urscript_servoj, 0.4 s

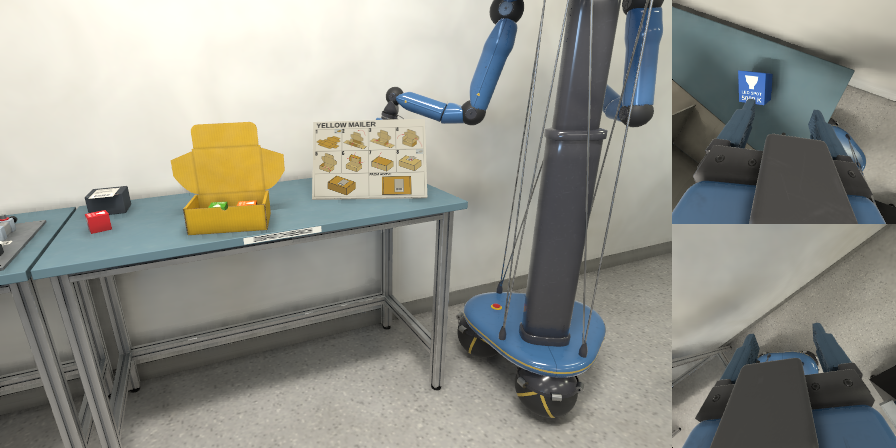R joints -13 -17 132 -1 -84 9, 417 -140 1022, 49 10 -87, 9 -99 -6, 78. L joints 77 9 100 0 -92 -40, 188 671 973, 7 27 -96, 60 -78 -18, 78. Torso joints 811. Base. Camera -1660 520 1302, 92 18 -34, 18 -98 -4
servoj([-0.2271, -0.2989, 2.2970, -0.0117, -1.4726, 0.1486]) # right
rq_move(43) # right
servoj([1.3426, 0.1514, 1.7408, 0.0086, -1.6044, -0.7014]) # left
rq_move(43) # left
set_torso([0.811])
set_base([0.000, 0.000, 0.0000])

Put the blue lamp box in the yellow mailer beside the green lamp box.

servoj([-0.2239, -0.2982, 2.2957, -0.0106, -1.4724, 0.1463]) # right
servoj([1.4956, 0.3655, 1.3959, 0.1702, -1.5638, -0.7421]) # left
